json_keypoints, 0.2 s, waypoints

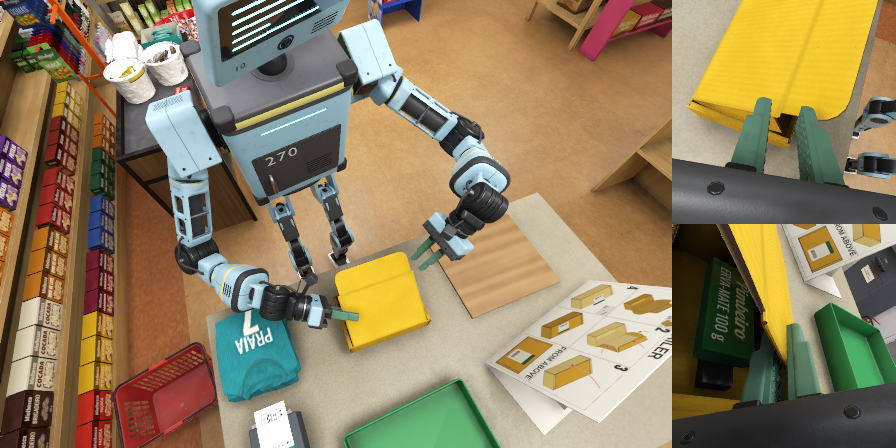R 524 -63 118, 51 80 -31, 60 -7 80, 7. L 504 141 210, 2 -67 -74, -100 -3 0, 21. Base. Camera 719 -142 951, -48 17 -86, 45 89 -8
{"right": {"points": [463.0, -159.2, 155.7, 516.4, -62.1, 107.8, 532.3, -64.0, 129.0]}, "left": {"points": [502.2, 221.7, 298.9, 483.6, 140.4, 210.2, 524.9, 141.5, 210.1]}, "base": [0.0, 0.0, 0.000]}

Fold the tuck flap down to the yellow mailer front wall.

{"right": {"points": [463.1, -159.7, 152.4, 518.4, -62.6, 107.6, 530.4, -64.2, 123.5]}, "left": {"points": [491.0, 176.9, 302.7, 484.6, 95.8, 213.9, 505.1, 96.1, 214.5]}}
